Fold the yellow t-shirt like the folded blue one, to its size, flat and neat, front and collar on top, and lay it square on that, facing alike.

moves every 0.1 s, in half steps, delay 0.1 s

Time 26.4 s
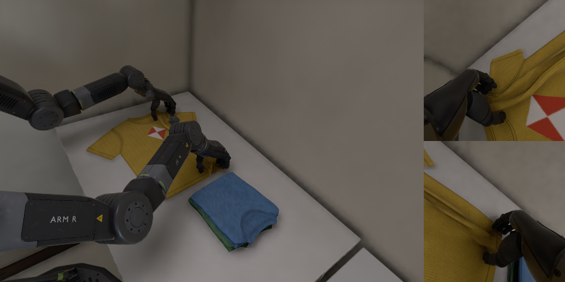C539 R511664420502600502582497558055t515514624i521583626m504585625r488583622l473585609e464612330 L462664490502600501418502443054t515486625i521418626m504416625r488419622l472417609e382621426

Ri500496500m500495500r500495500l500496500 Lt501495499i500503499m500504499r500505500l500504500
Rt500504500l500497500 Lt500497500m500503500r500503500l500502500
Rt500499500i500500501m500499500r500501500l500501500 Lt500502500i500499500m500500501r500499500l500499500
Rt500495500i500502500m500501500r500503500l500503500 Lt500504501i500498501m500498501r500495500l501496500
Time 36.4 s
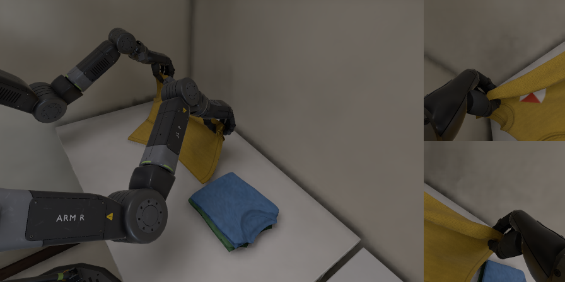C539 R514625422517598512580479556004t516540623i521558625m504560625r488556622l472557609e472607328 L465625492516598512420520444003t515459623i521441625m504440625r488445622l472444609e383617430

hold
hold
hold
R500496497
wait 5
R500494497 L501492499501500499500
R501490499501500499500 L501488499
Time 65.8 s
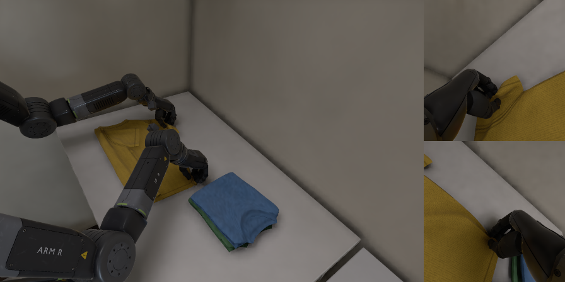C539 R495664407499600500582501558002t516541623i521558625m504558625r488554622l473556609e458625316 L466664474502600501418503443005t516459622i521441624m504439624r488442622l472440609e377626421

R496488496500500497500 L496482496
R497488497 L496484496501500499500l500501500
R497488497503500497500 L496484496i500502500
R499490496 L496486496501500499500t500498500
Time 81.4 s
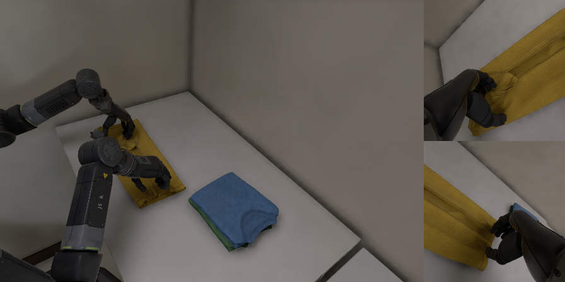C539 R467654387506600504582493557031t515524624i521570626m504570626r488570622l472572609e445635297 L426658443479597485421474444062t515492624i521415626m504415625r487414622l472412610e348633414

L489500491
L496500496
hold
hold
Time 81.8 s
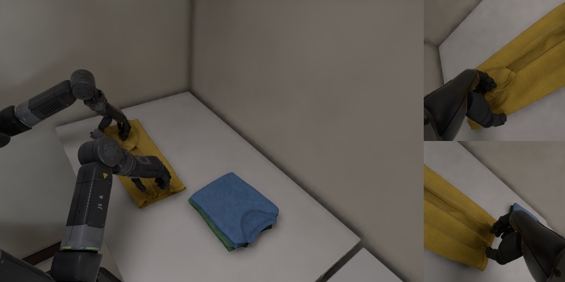C539 R467654387506600504582493557031t515524624i521570626m504570626r488570622l472572609e445635297 L424658442479597485421474444062t515492624i521415626m504415625r487414622l472412610e346633413

L497498497
L496498496
L492500494
L490500493
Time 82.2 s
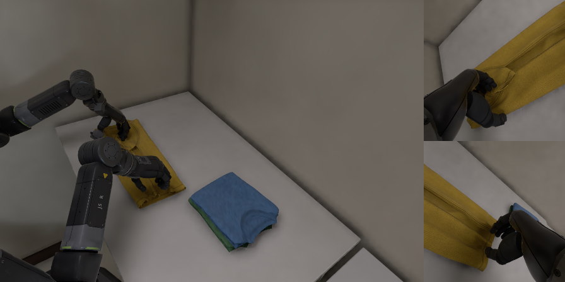C539 R467654387506600504582493557031t515524624i521570626m504570626r488570622l472572609e445635297 L423658441479597485421474444062t515492624i521415626m504415625r487414622l472412610e345633413

L487500490
L486500491
L486500491
L486498491
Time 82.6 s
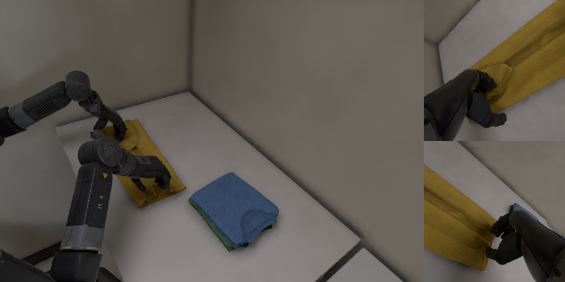C539 R467654387506600504582493557031t515524624i521570626m504570626r488570622l472572609e445635297 L420659440479597485421474444062t515492624i521415626m504415625r487414622l472412610e342633411

L486498491
L485498490
L486498489
L486498489
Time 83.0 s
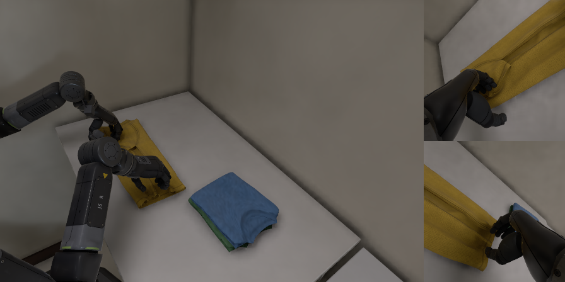C539 R467654387506600504582493557031t515524624i521570626m504570626r488570622l472572609e445635297 L416659438479597485421474444062t515492624i521415626m504415625r487414622l472412610e338633410

L485498490
L485498490
L487498490
L489496491
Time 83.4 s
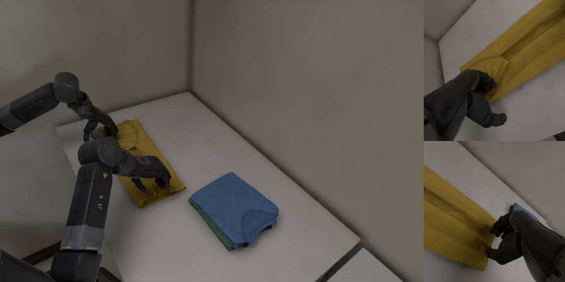C539 R467654387506600504582493557031t515524624i521570626m504570626r488570622l472572609e445635297 L413658436479597485421474444062t515492624i521415626m504415625r487414622l472412610e335633408

L487492496501500499500
L489486500503500497500
L490480501504500496500
L490476504504500496500
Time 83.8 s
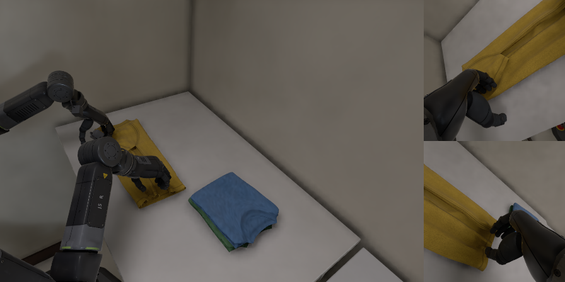C539 R467654387506600504582493557031t515524624i521570626m504570626r488570622l472572609e445635297 L411656436481597487421477444062t515492624i521415626m504415625r487414622l472412610e332633408

L491474508504500493500
L494474511504500493500t500499500
L498476516504500493500i500501500m500501500
L501476521506500492500t500498500r500501500l500501500
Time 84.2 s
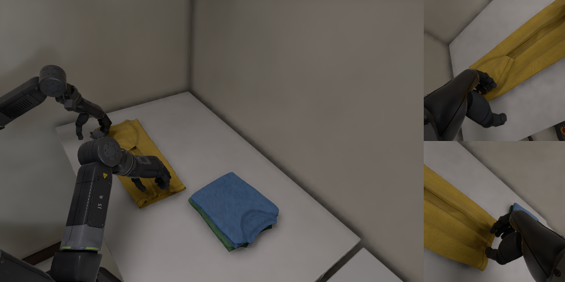C539 R467654387506600504582493557031t515524624i521570626m504570626r488570622l472572609e445635297 L409651438486598490420482443061t515491624i521415626m504415625r487414622l472412610e329632409

L505476525506500492500t500495500i500502500e501498504
L507476530507500493500t500498500m500502500r500502500
L511476534506500492500t500497500r500502500l500502500
L512474538507500490500t500493500i500504500m500503500r500503500l500503500
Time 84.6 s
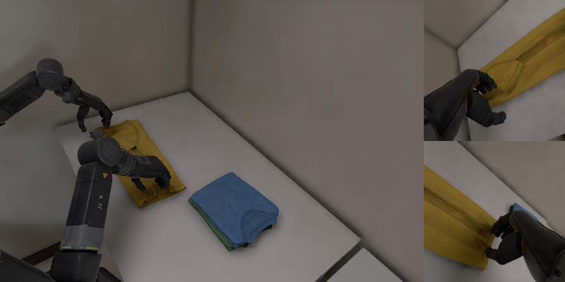C539 R467654387506600504582493557031t515524624i521570626m504570626r488570622l472572609e445635297 L411646445492599494419490443056t515488624i521417626m504417625r487416622l472414610e330631410

L514474540507500490500t500499500i500501500m500501500
L515476541507500490500t500496500i500503500m500502500r500502500l500502500
L514482534506500492500t500502500i500501500
L511486526506500494500t500502500
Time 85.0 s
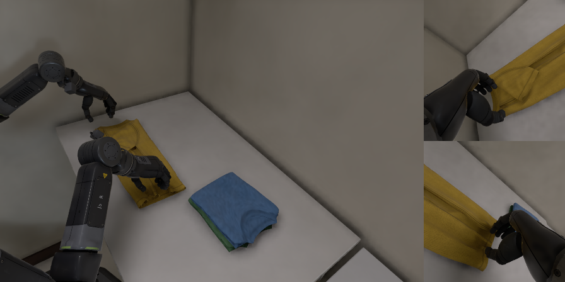C539 R467654387506600504582493557031t515524624i521570626m504570626r488570622l472572609e445635297 L414642453499600499418498443050t515484624i521420626m504419625r487419622l472417610e331630414

hold
L503496503
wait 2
R503496500500498500500i500501500m500501500l500501500 L503498494501502499500
R503492500500494500500t500498500i500502500m500502500r500501500l500502500 L504500490m500501500r500501500
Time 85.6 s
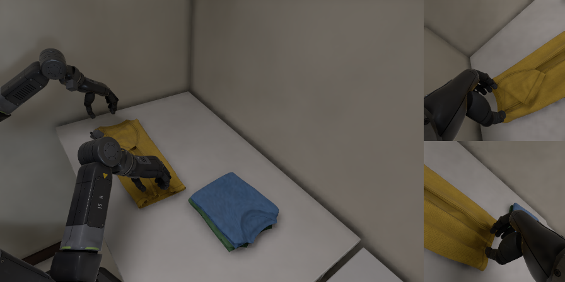C539 R467654387506600504581493558031t515524624i521570626m504570626r488570622l472572609e445635297 L414641455500600500418500443052t515486624i521420626m504419625r487419622l472417610e331630415

R504488499500488500500 L506500486503504497500
R507484499500484500500t500498500i500502500m500502500r500502500l500502500 L506500483503504494500t500499500i500501500
R507482499501480501500t500498500r500502500 L506500477503506494500
R506480500500478503500t500498500i500502500m500502500r500503500l500502500 L506500475504506493500r500501500l500501500
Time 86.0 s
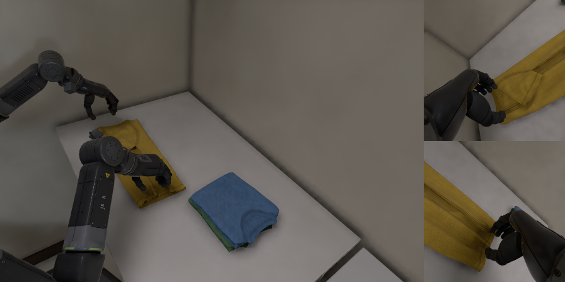C539 R467651388506600504576493565035t515522624i521572626m504572626r488572622l472574609e448634295 L415641452503600502417504445051t515486624i521420626m504420625r487420622l472417610e330630412

R508478500499476501500t500498500i500502500m500502500l500502500 L507502470504508493500m500501500
R510476501500472500500t501498500r500502500 L509502469506508492500i500501500
R508478500500470500500t501497500i500502500m500502500r500502500l500502500 L510502468506510492500
R508478500499472501500 L510504468506510492500r500501500l500501500
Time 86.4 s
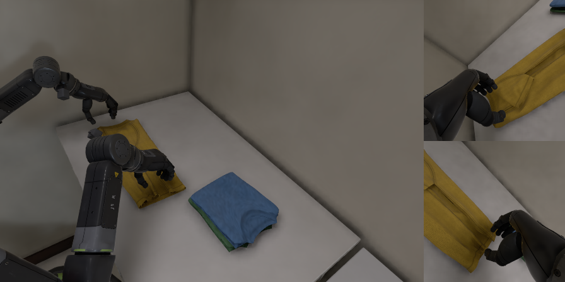C539 R469647388504600505562494578040t515520624i521574626m504574626r488575622l472576609e455631293 L417642447509599505414510450050t515486624i521421626m504421625r487420622l472418610e326631407

R510482499499472501500t500498500i500502500m500502500r500502500l500503500 L509504469504508493500t500499500m500501500
R508484500501470501500t500498500i499502500m500502500 L509504469503508492500i500501500
R508488500501470501500r500502500 L509504469503508492500t500495500i500503500m500502500
R508490500500472500500t500498500i500502500m500502500l501501500 L509504469504510493500t500499500i500501500m500501500r500501500
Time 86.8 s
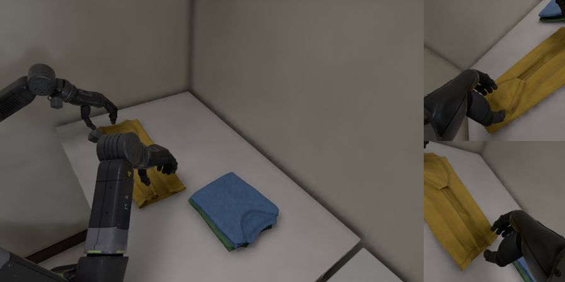C539 R470644388503600505544494589045t515517624i521577626m504577626r488577622l472579609e461627291 L419643440515599507412517456048t515485624i521422626m504422625r487421622l472419610e323631402

R508492500500472500500 L509504469504510493500
R507494501500472500500r500501500l500501500 L510506468503508492500t500501500l500501500
R507496501499470501500t500499500i500501500l500501500 L510506468503508492500
R507496501500470500500t500499500i500501500m500501500r500502500l500501500 L510506470503508492500i500501500r500501500
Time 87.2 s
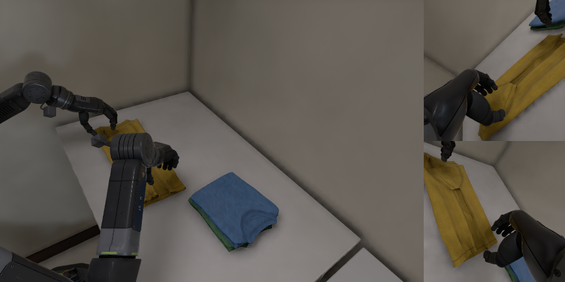C539 R471642388502600505525494597048t515516624i521578626m504578626r488578622l472581609e466624290 L421644434521597509410523462046t515484624i521423626m504423625r487422622l472420610e320631397

R510498501500470500500l500501500 L510508470503508492500t500499500m500501500
R507498501501472501500t500499500i500501500l500501500 L509508469503508492500t500499500r500501500l500501500
R507498501501472501500 L509508469503508492500
R507496501500472500500t500499500i500501500m500501500l500501500 L510508470503508492500i500501500r500501500
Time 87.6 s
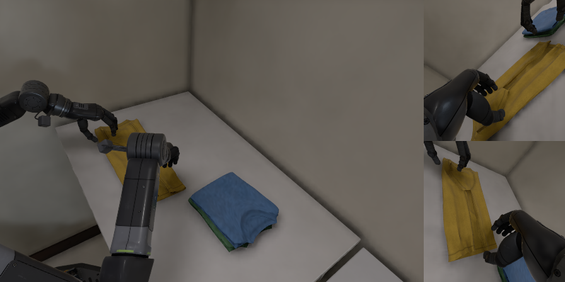C539 R473642389500600506504494600050t515515624i521579626m504579626r488580622l472582609e471620289 L423646427527596510410529468045t515483624i521423626m504423625r487423622l472421610e317631392

R507496501500470500500 L509510472503508492500t500499500m500501500
R507498501500470500500 L509510472501508493500t500499500l500501500
R507500501500472500500 L507510473501508493500
R507498501499476501500 L509510475501508493500
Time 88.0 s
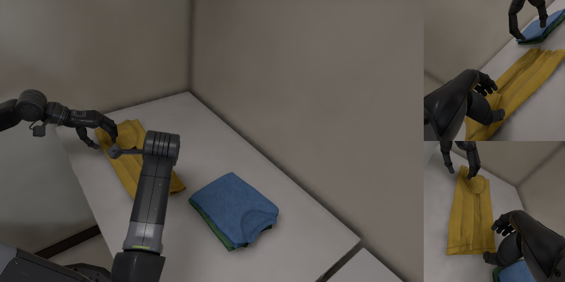C539 R474641389500600505482495598051t515514624i521580626m504580626r488580622l472582609e475617290 L424648421533594510410535474043t515482624i521424626m504424625r487423622l472421610e314630389

R504498501499480501500 L507508479503506494500
R503498500500484500500 L506506483501504496500i500501500r500501500
R503500500500486500500 L504504487500504497500
R503500500500490500500 L504504490
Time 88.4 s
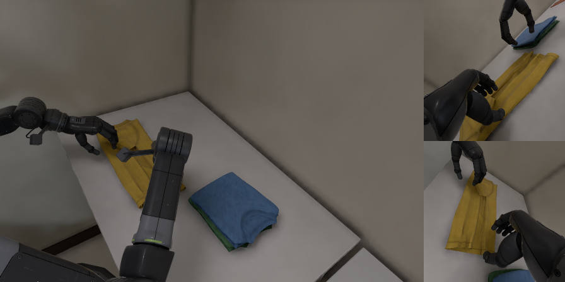C539 R475641389499600505469495595051t515514624i521580626m504580626r488580622l472582609e477615291 L426649417537592509410538478043t515482624i521425626m504424625r487424622l472422610e313629387

hold
hold
hold
hold
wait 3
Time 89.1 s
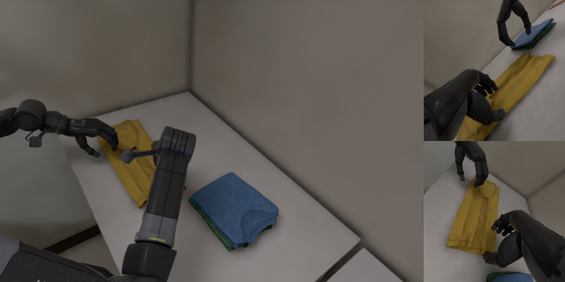C539 R475641389499600505466495594051t515514624i521580626m504580626r488580622l472582609e477615291 L426650416538592509410539479042t515482624i521425626m504424625r488424622l472422610e313629387

R501500499
R503500494 B500501502
R504498490 B501501504
R506498489500502500500 L499498501 B501502507
R507500484500504500500 B502502509
R510500479500506500500 B502503511
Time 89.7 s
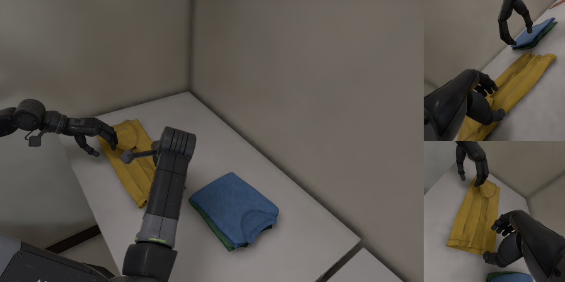C539 R475641389499600505465495594051t515514624i521580626m504580626r488580622l472582609e478615291 L425650417537592509410539478042t515482624i521425626m504424625r488424622l472422610e312629387

R511500475500506500500 L501500501 B503504512
R512500472500506500500 B503504514
R513500468499506501500 B503504516
R513500465499506501500 B503505518
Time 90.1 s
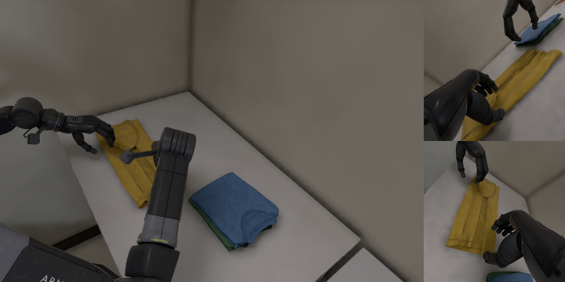C539 R475641389499600505466495594051t515514624i521580626m504580626r488580622l472582609e480614291 L422650421537592511411539474042t515482624i521425626m504424625r488424622l472422610e310629386

R516500462500508500500 B504506520
R517498461500508500500 B504506521
R517500458500508500500 B504506522
R519500456500510500500 B504507523
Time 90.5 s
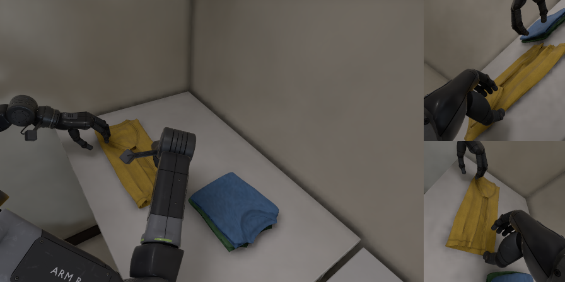C539 R475641389499600505466495594051t515514624i521580626m504580626r488580622l472582609e482613290 L416650426536592513413539469042t515482624i521425626m504424625r488424622l472422610e306629384

R517500455500510500500 B504507524
R517498455499510501500 B504507524
R517500452499508501500 B505507524
R520500452500510500500 B505507524
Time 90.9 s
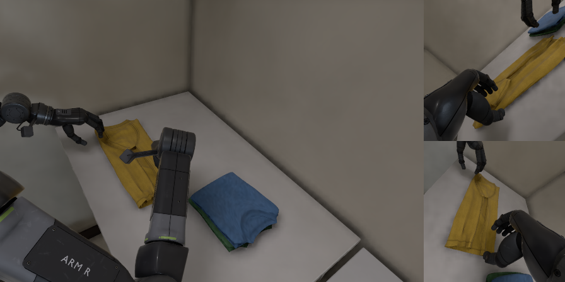C539 R475641389498600505466495594051t515514624i521580626m504580626r488580622l472582609e485610290 L409650432535592516416539463042t515482624i521425626m504424625r488424622l472422610e303629382

R519500453500510500500 B504507524
R519500453500510500500 B504507524
R517500455500508500500 B505506524
R519500456500508500500 B505506523
